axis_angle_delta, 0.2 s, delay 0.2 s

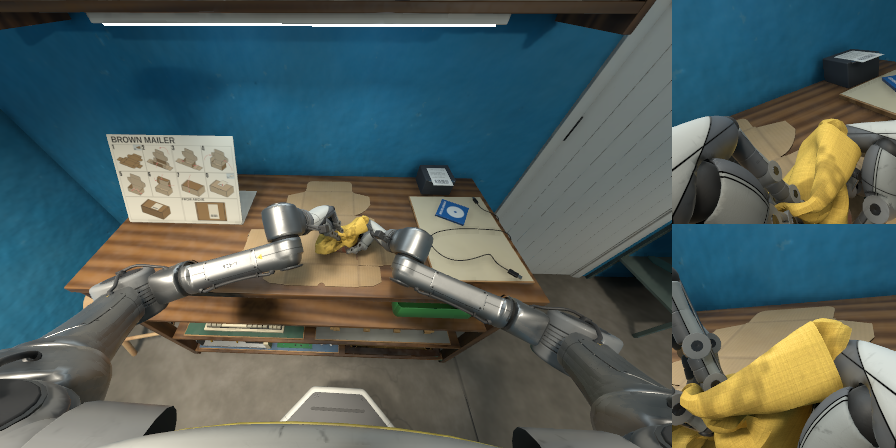R 589 -19 845, -1 71 -71, 100 2 0, 31, tips 13 17 134, 16 81 135, 7 48 68, -11 47 60. L 572 18 901, 3 -42 -91, -98 19 -12, 0, tips 17 -43 135, 27 -53 136, 4 -52 136, -11 -51 131. Base. Head 3 47. Camera 133 3 1429, 67 3 -74, 5 -100 0

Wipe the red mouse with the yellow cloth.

right position: 0.0 0.0 -0.4; rotation: -0.67 0.50 -0.55 0.1; gripper: 1.6; thumb: 0.3 3.1 -0.7; index: 0.4 -3.1 -0.9; middle: 0.0 0.0 0.0; ring: 0.0 -0.1 0.0
left position: 3.4 2.7 -3.8; rotation: 0.19 0.98 -0.01 12.9; thumb: 0.6 -4.2 -2.3; index: -0.9 2.4 -1.2; middle: 0.1 1.3 -0.8; ring: 0.0 -0.1 0.1
base: 0.0 0.0 0.0
